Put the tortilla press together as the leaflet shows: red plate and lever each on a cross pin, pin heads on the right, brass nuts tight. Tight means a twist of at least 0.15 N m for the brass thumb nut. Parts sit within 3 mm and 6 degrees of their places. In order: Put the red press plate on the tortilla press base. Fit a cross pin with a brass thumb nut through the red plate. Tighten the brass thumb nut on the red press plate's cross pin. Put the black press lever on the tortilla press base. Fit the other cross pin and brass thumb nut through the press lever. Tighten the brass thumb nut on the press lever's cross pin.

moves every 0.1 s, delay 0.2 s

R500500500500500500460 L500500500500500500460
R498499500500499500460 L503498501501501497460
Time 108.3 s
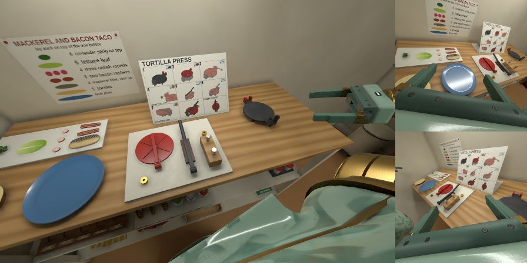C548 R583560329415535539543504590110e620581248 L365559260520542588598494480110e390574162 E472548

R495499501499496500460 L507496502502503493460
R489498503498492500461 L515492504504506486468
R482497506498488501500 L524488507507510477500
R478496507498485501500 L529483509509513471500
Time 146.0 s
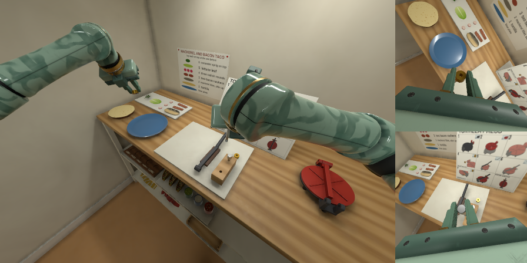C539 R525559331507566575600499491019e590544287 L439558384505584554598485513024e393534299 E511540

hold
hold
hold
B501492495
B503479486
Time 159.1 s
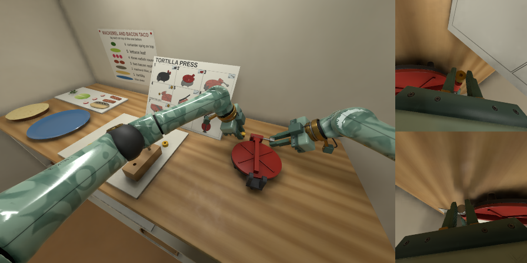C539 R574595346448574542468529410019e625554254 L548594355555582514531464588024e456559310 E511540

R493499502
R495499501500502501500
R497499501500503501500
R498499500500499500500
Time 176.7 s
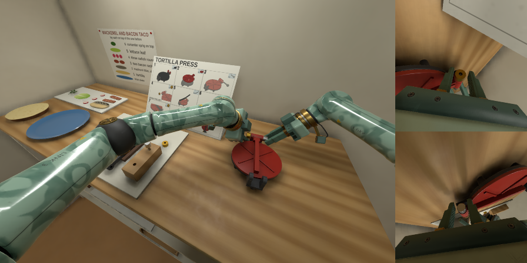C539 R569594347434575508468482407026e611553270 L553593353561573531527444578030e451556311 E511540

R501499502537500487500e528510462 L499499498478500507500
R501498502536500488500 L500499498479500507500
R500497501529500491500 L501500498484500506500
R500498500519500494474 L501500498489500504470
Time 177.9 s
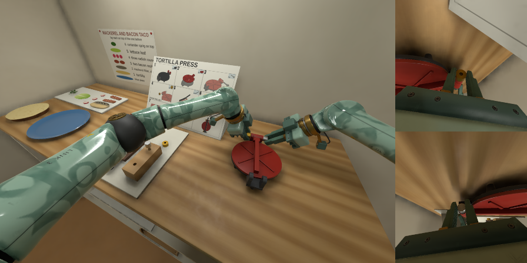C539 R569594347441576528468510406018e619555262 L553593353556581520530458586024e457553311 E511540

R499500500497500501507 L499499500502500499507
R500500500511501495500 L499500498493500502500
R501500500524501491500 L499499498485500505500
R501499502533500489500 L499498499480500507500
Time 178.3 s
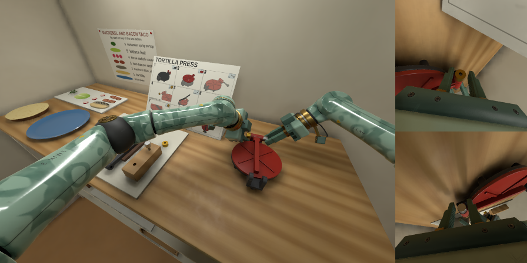C539 R569594347434575508468482407025e611553270 L553593353561573531527444578032e451554312 E511540

R502499503537500488500 L500499498479501508500
R502498502536500488500 L500500498480501507500
R500497501529500490500 L500500498483500506500
R499497500519500494475 L501500498489500504470
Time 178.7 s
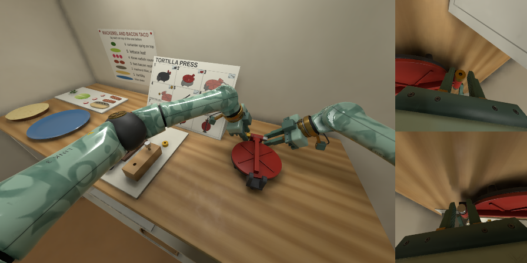C539 R569595348446573541469528409025e622558257 L553593353553584510532469590030e461550311 E511540

R500499500503500499500 L500500499499500501500
R500500499489500504500 L499500501507499498500
R499501498476500509500 L499500502514499495500
R498502497467501512500 L499500502520500494500
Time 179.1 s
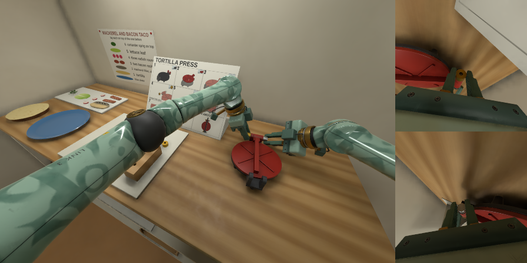C539 R569594348453564560473554421019e625561250 L553593352548587496534485593024e471548308 E511540

R498502497463501512500 L499500502522500493500
R498501498464501511500 L499500501521500492500e469506505
R498500498472501509500 L499500501516501494500
R499500499482501506510 L499499500510501496510
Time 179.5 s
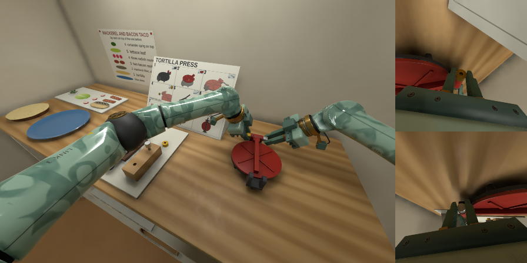C539 R569594347441576528468510406019e619556262 L553593353556581519530458586024e457552312 E511540

R500500500497501501507 L499499499502500499507
R500500501512501495500 L499500498493500502500
R501500500524500491500e527504473 L499500498486500505500
R502499501533500489500 L499499499481500507500
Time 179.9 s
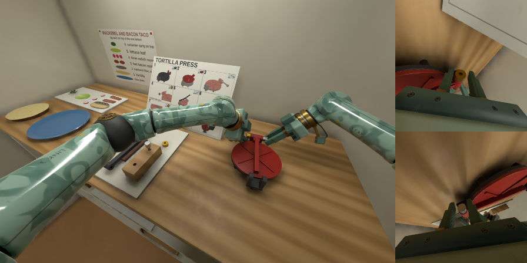C539 R569594347434575508468482407026e611554270 L553593353561573531528444578034e451553312 E511540

R502499502537500488500 L500499499479500508500
R501498502536500488500 L500499498479500507500
R500497502528500491500 L500500497483500505500
R500497501520500494500 L501500498489500504500
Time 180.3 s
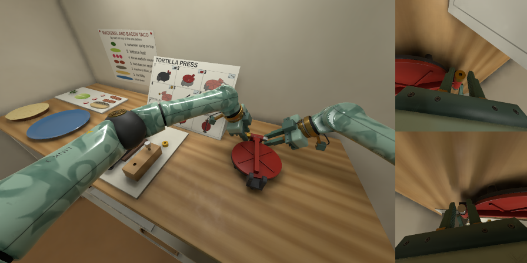C539 R569595348446573542469529409026e622557256 L553593353553584510532469590031e461549311 E511540

R500498500511500497500 L500500499495500502500
L500500499498500501500
hold
hold
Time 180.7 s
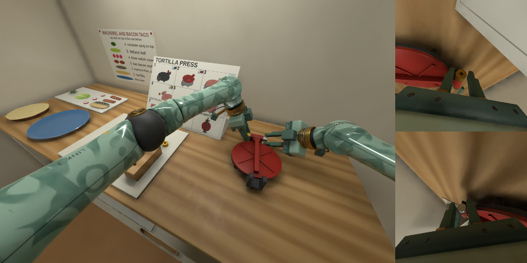C539 R569594349453562563474558423026e626561248 L553594352548588494533488593031e473547307 E511540

hold
hold
R499500499493500502474 L500499501505500498469
R499501499484501505500 L500499501510500497500
R498501498475500508500 L499500501515500495500
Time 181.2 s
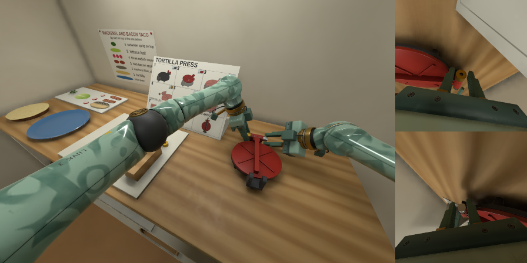C539 R569594349453562563474559423026e626561248 L553594352547588494533489594031e474547306 E511540

R499501497468500511500 L499500502519500493500
R499499497464500512500 L499500502521500492500
R498499497464499512500 L500500501520500493500e471504505
R498499498472500509500 L499499501516500494500
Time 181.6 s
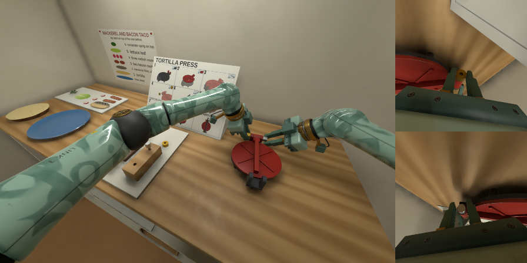C539 R569595348445574540468525409026e622557257 L553594353554583512532466589024e460550311 E511540

R498499499482501506507 L500499500510501496510
R499500500497501501500 L499499500502501500507
R500501501512501495500e515499487 L498499499493501503500
R502500501525501491500 L498499498486500505500
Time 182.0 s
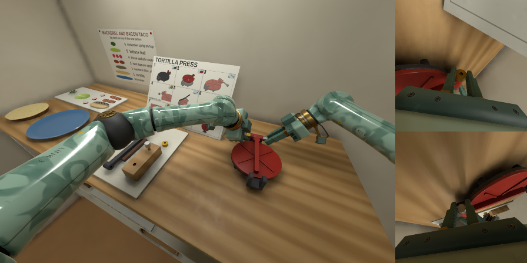C539 R569594347434575507468480407026e610553270 L553593353561573532527443578033e451552312 E511540

R502499502533500489500 L499499498481500507500
R502499502536500488500 L500500499478500508500
R501498502536500488500 L501499499479500507500
R500497501529500490500 L501500498484500506500
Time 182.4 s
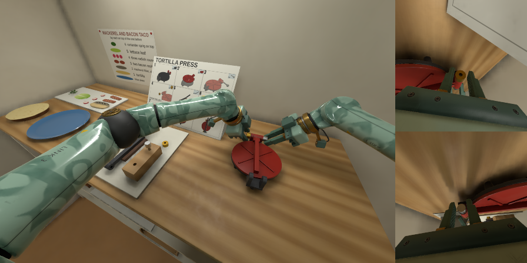C539 R569595348443576531468514406026e620555261 L553593353556581517531461587031e457550312 E511540

R500497500519500494474 L500500498490500504469
R500499500504500499500 L500500499498500501500
R499501499489500504500 L500500500507500498500
R498501499476500508500 L500500501515500495500
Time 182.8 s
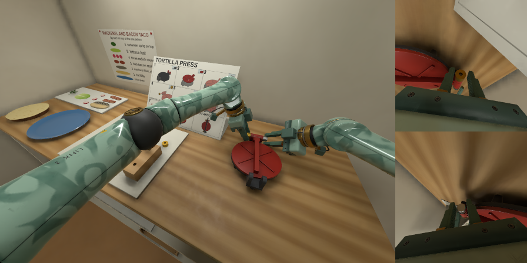C539 R569594348453564561473555421019e626559250 L553594353548588496533486593028e471547308 E511540

R498501498467500511500 L499500501519500493500
R497501497464500513500 L499500501521500493500e466503508
R498501497464501512500 L500499501520501493500
R498500498471501509500 L500499501516501494500
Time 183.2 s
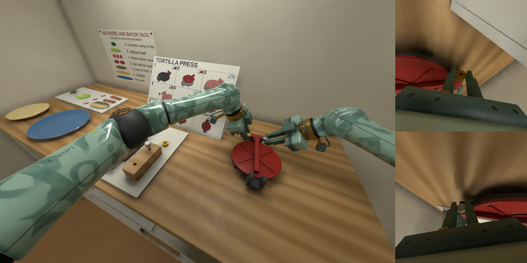C539 R570594348445574539469525408018e622556258 L553594353554583513531466589024e460549311 E511540

R498500499482500506510 L500499500510501496510
R498500500497500501507 L500499499501501499507
R500500501511501496500 L499500499493501503500
R502500501524501491500 L498499499486500506500
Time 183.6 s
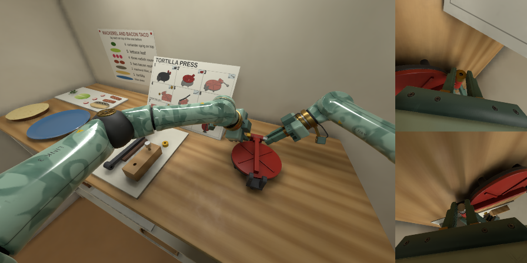C539 R569594347434575507468481407028e610553271 L553593353561573532527443578032e451551313 E511540

R502499501533500488500 L499498498481500507500
R501498502537500488500 L500499498478500507500
R501498502536500488500 L500500498479500507500
R501497501529500491500 L501501498483500506500
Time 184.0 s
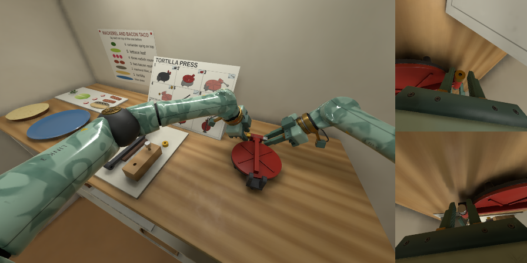C539 R569595348443576531468514406025e619556261 L553593353555581517531461587031e457548312 E511540

R500497500519500495475 L501500498489500504469
R499499500503500499500 L500500499499500501500
R499501499488500504500 L499500501508499498500
R498502498476500508500 L499500502514499495500
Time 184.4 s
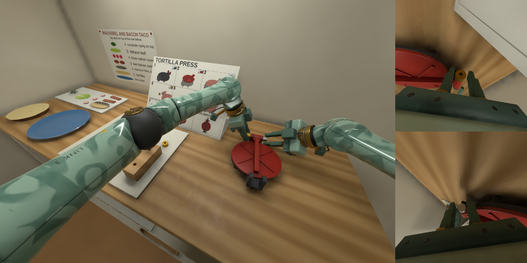C539 R569594349453563561473556421020e626561249 L553594353548588495534487593025e472546307 E511540

R498502497467500511500 L500500502519500493500e463502511
R498501497463501513500 L500499502521500492500
R497501498464501512500 L499499501521500493500
R498500498472501509500 L500499500516501494500
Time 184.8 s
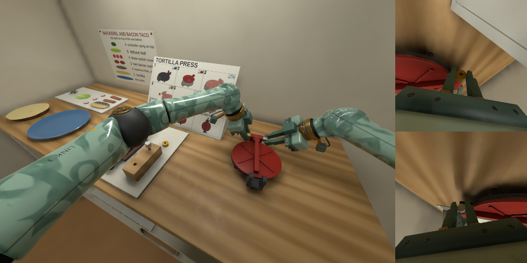C539 R570594348445574539469525408019e622557258 L553594353554584512531467589024e460548311 E511540

R498500499482501506510 L500499500510501496510
R499500500497501501507 L500499499502501499507
R500500501511501495500e514499487 L499499499493501502500
R501500501524500491500 L498499498486500505500
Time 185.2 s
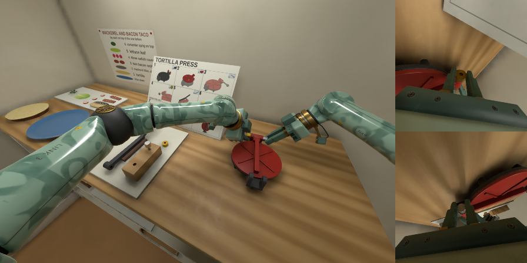C539 R569594347434575507468481407021e611553270 L553593353561573532527443578032e451548313 E511540

R502499502533500489500 L498499498481500507500
R502499502537501488500 L500500498478500508500
R501498502536500488500 L501500498479500507500
R500497501529500490500 L501500498483500505500
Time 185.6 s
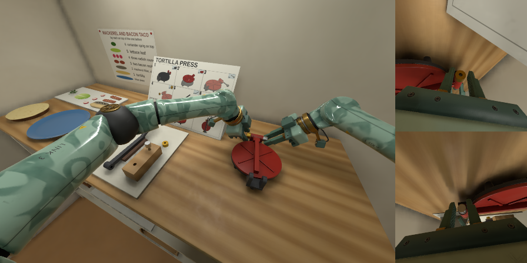C539 R569595348443576531468514406026e619555261 L553593353556581517531461587031e456547312 E511540

R500497500520500494500 L500500498489500504500
R500498500510500497500 L500500499494500502500
L500500499498500501500
hold
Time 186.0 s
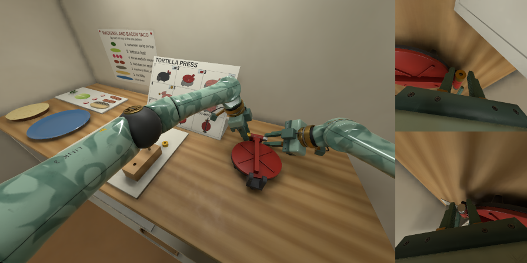C539 R569594348453563561473556422026e626560249 L553594353548587495533487593031e471546308 E511540

hold
hold
hold
R500500499494500502474 L499500501505500499469
R499500498485500505500 L500499501510500497500
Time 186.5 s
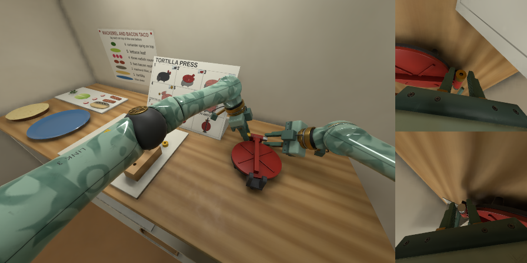C539 R569594349454562563474558423026e626561249 L553594352548588494533489594031e473545307 E511540

R499501498475500509500 L499499501515500495500
R498501498467500511500 L499499501519500493500
R498501497464500512500 L499499501521500493500e466499508
R498500497465501512500 L499499501520500493500
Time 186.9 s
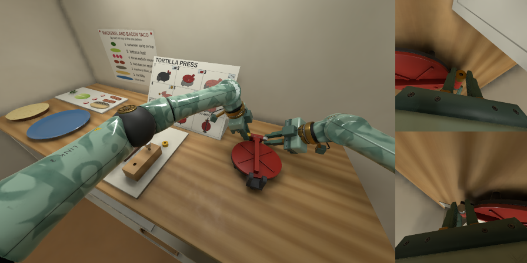C539 R569594348449571549470538413019e624558254 L553594353551586506532474591024e464547310 E511540

R498499498472501510500 L500499501516501494500
R498499499482501506510 L499499500510501496510
R499500500497501500507 L499499499501501500507
R500500501511501495500 L498499499493501503500
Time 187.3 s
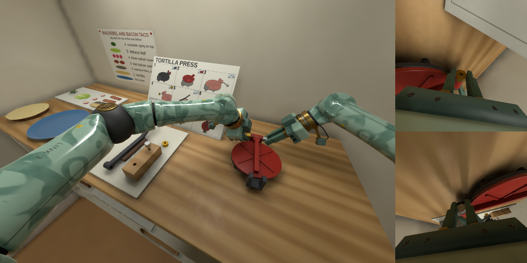C539 R569594347435575511468487406019e612554269 L553594353560574530528446579024e452547313 E511540

R501500501524501492500 L499499498486500505500
R502499502533500489500 L499499498481500506500
R502499502537500487500 L500499498478500507500
R501498502536500488500 L500500498479500507500
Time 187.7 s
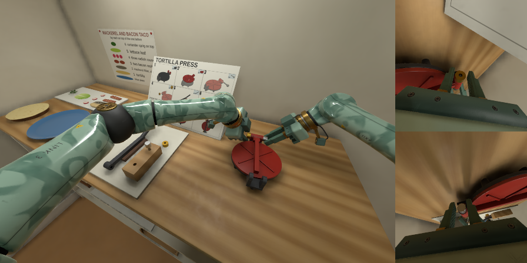C539 R569595347439576521467500406026e616555265 L553594353558578524529453583031e454546313 E511540

R501497501529500491500 L501500498483500506500
R500497500519500494474 L501500498489500504469
R499499500504500499500 L500500499499500501500
R499501499489500504500 L500500501508500498500
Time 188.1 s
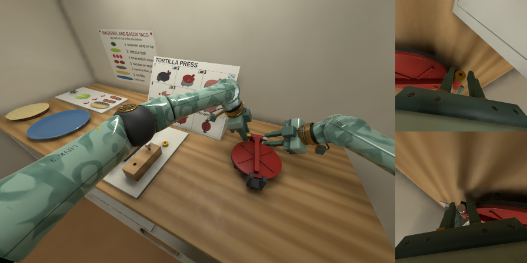C539 R569594348452566557472550418026e625560251 L553594353549587499533483593031e468546309 E511540

R498501498476500508500 L500500502515500495500
R498502498467500511500 L500500502519500493500e463498511
R497502498463500513500 L499499502521500492500
R497501497464500512500 L499499501520501493500
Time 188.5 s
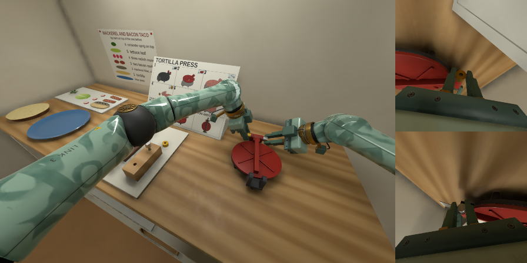C539 R570594348449570549470539413019e624559254 L553594353551586506532475591024e464546310 E511540

R498500498471500509500 L500499501516501495500
R498500499481501506510 L500499500510501497510
R498500499497501501507e498496503 L500500500502501499507
R499500500511500496500 L499500498493500502500
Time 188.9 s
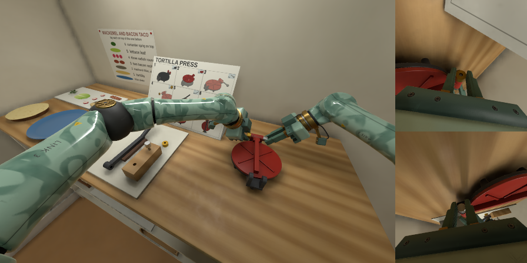C539 R569594347436576511468487406018e612554269 L553593353560575530528446580024e452545313 E511540

R502499501524500491500 L499499498486500505500
R502499502533501489500 L499498498481500507500
R502499502536501488500 L500500498478500508500
R501498502535500488500 L500500498479500507500
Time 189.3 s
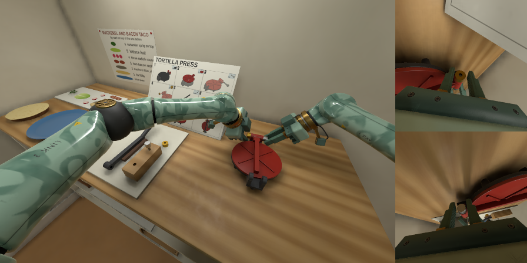C539 R569594347439577521468500405025e616554265 L553593353558578524529453583031e454544313 E511540

R500497501529500490500 L500500498483500505500
R500498500519500494475 L501500498489500504469
R500499499504500500500 L501500499499500501500
R499501499489500504500e497492509 L500500501508500498500
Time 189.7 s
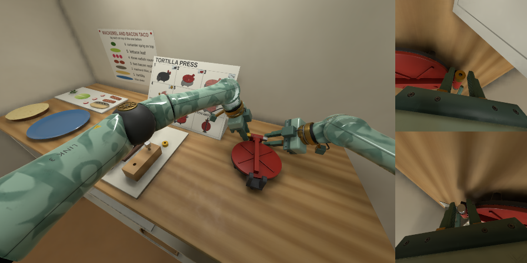C539 R569594348452566557472550418025e625560251 L553593353549587499533483593031e468545309 E511540

R498501499476500508500 L499500502515500495500
R498501498467500511500 L500500502519500494500
R498501497463500513500 L500500502521500493500e466495507
R498501497464500513500 L500499501520501493500
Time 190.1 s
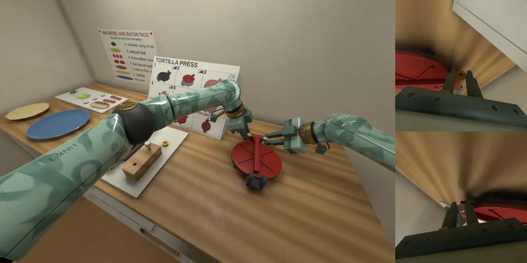C539 R570594348449570549470539413019e624558254 L553594353551586506532474591024e464545311 E511540

R498500498471501510500 L500499501516501494500
R498500499482501505510 L500499500510501496510
R499500500497500500507 L499499500502501499507
R500500501511500496500 L499500499493500502500
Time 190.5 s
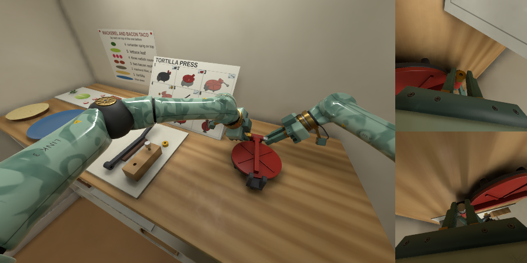C539 R569594347435575511468486406019e613553269 L553593353560575530528446579024e452543313 E511540

R502500501524501492500 L499499498485500505500
R502499501533501489500 L499499498481500507500
R502499502536501487500 L500500498479500508500
R501498502536500488500 L500500498479500508500
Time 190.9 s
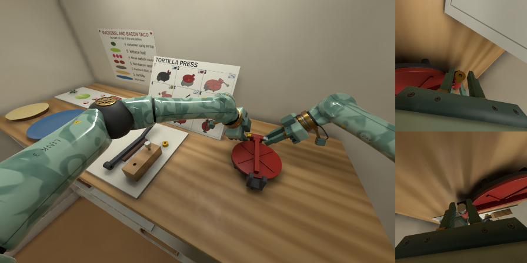C539 R569594347439576521468500405026e616554265 L553593353558578524529453583031e454543313 E511540

R500497501529500490500 L500500498483501506500
R500497500520500494500 L501500498488500503500
R500498500511500497500 L500500499494500502500
hold
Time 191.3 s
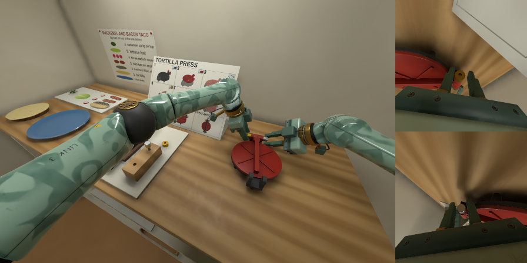C539 R569594348452566557472550418026e625560251 L553594353549587499533483593031e468544309 E511540

R500500500
hold
hold
hold
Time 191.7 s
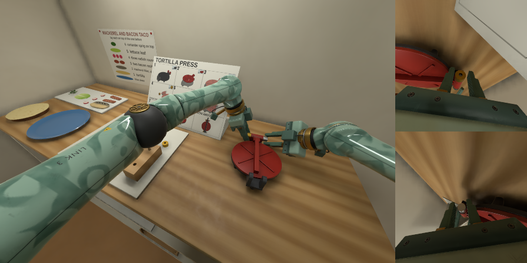C539 R569594348454562564474559424026e626561248 L553594353547588494534488593031e474544307 E511540

R499500499493500502474 L500500500504499498469
R499501499484500505500 L500500500509499497500
R498501499474500509500 L499499501515500495500
R498501497467500511500 L500499501520500493500e463494511
R498501497464500512500 L500499501521500493500
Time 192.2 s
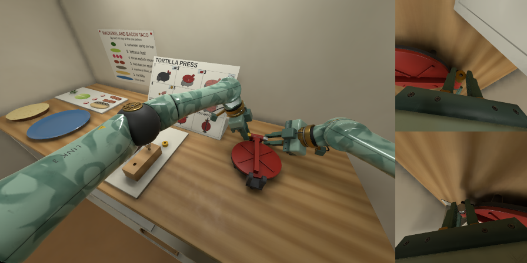C539 R569594348451567556472549417019e625560251 L553594353549587500532481593024e468544309 E511540

R498500497465500512500 L499499501520501493500
R498500498472501510500 L500499500516501494500
R498499499482501506510 L499499500510501496510
R499500500497501500507 L499499499501501500507
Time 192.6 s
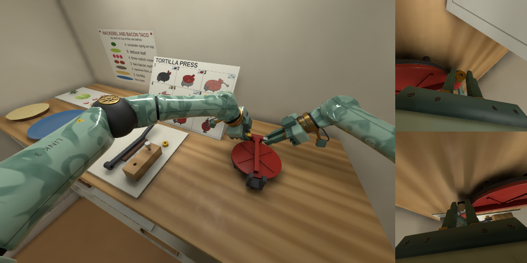C539 R569594347438576518468496405019e615554266 L553594353558577526528451582024e454542313 E511540

R500500501512501495500 L499499499493501503500
R502500501524501491500 L499499498485500505500
R502499501533500489500 L499499498480500507500
R501499502537500488500e528511462 L500499498479500508500
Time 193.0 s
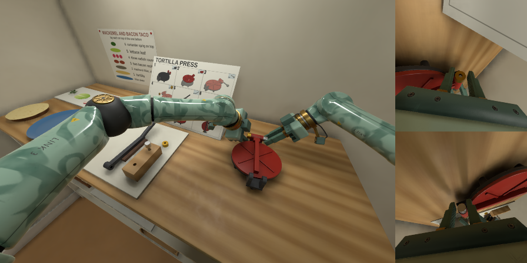C539 R569595347436576513467488406026e613554268 L553594353560575529528447580031e452542313 E511540

R501498502536500488500 L501500498479500507500
R500498501529500490500 L501500498483500505500
R500498500519500494474 L501501498489501504469
R500499500503500500500 L500500499499500501500
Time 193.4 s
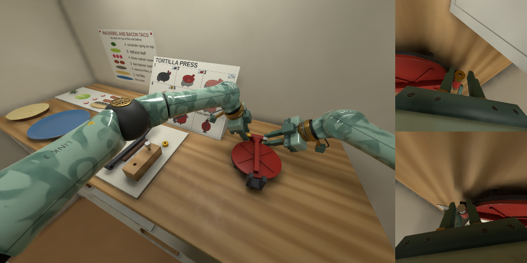C539 R569595348450570551470541414026e624559253 L553594353551586504532477592031e465543310 E511540

R500500499488500504500 L500500501508499498500
R499501498475500508500 L499500501515499495500
R498501497467500511500 L499500502519500493500e465493512
R498501497464501513500 L499499502521500493500
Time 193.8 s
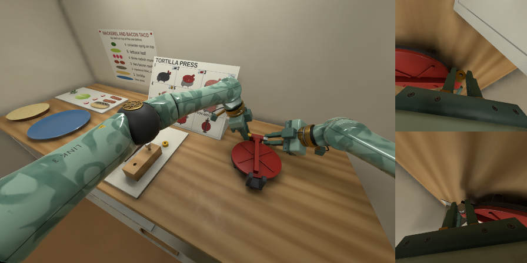C539 R570594348451567556472548417019e625560251 L553594353550587500533481593023e468543309 E511540

R498501497465501512500 L500499501521501493500
R499500498472500509500 L500499500516501494500
R499500498482500506510 L500499500510501497510
R500500499497501500507 L499499499501501500507
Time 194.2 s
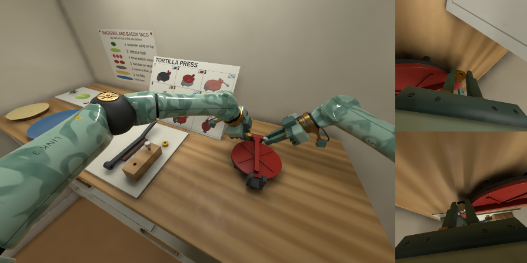C539 R569594347438576518467496406019e615554266 L553594353558577526529451582023e454540313 E511540

R500500501512501495500 L499499498493500502500
R501500501525500491500e527504473 L498499498486500505500
R502499502533500489500 L499499499481500507500
R502499502536501488500 L500500498478501508500
